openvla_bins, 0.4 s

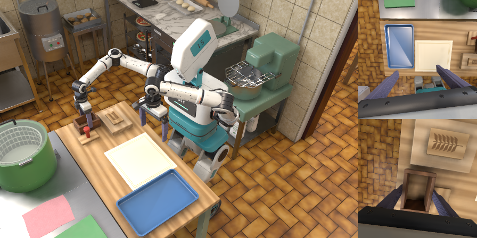R -553 12 1933, -4 73 69, 61 56 -56, 92. L -115 54 1473, -4 72 69, -72 -50 48, 128. Base. Camera 2266, 4 -72 -69

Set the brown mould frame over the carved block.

129 110 111 128 133 133 163 128 128 128 128 128 128 255 128 128 128
